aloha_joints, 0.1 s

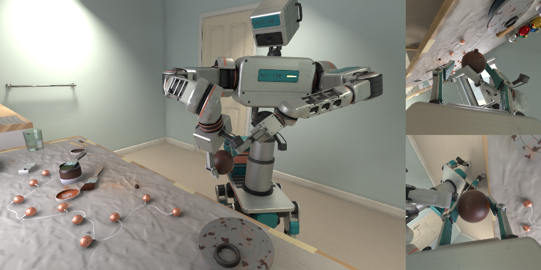R joints 85 42 -88 61 -119 138 -77, 546 -358 170, -47 30 -83, 58 -61 -54, 78. L joints 90 -6 -108 84 -156 26 -156, 531 -316 197, 34 -82 -46, 83 3 56, 102. Torso joints 318. Camera 1146 -495 443, -95 11 -28, 11 99 3
[1.568, -0.110, -1.884, 1.458, -2.716, 0.451, -2.730, 0.71, 1.483, 0.740, -1.529, 1.057, -2.071, 2.409, -1.342, 0.54, 0.318]

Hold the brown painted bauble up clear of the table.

[1.540, -0.208, -1.909, 1.300, -2.671, 0.392, -2.736, 0.70, 1.483, 0.740, -1.529, 1.057, -2.071, 2.409, -1.342, 0.50, 0.318]
